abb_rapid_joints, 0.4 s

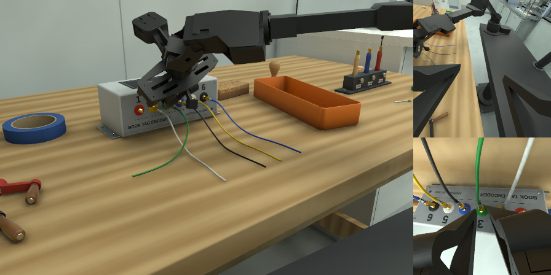R joints 47 64 32 -44 60 44, 615 -58 65, 73 -10 -67, -16 94 -31, 16. L joints 16 -11 118 62 80 74, 298 220 276, -20 -84 -50, -97 25 -3, 66. Camera -16 230 264, 80 -47 -37, -51 -86 -1
T_ROB_R: MoveAbsJ [46.8,64.3,32.3,-44.1,60.1,44.5], vmax, fine, tool0;
T_ROB_R: g_MoveTo 16.2;
T_ROB_L: MoveAbsJ [15.7,-10.8,117.8,61.7,79.6,74.1], vmax, fine, tool0;
T_ROB_L: g_MoveTo 66.0;

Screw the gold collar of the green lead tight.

T_ROB_R: MoveAbsJ [45.6,62.7,36.1,-39.5,56.8,46.8], vmax, fine, tool0;
T_ROB_R: g_MoveTo 19.7;
